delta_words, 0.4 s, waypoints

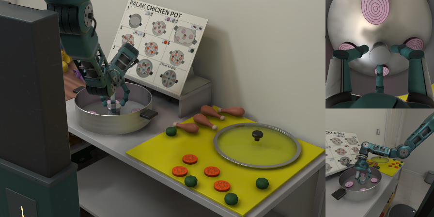R -188 925 1833, 0 100 0, 90 0 -44, 61, tips 0 -39 152, 33 19 153, -34 20 152. Base. Camera 978, 0 46 89, 100 -1 0

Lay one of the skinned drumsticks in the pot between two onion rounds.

R right 16 up 44 near 13 cw 6 open 3t500498500i502501500m498501500
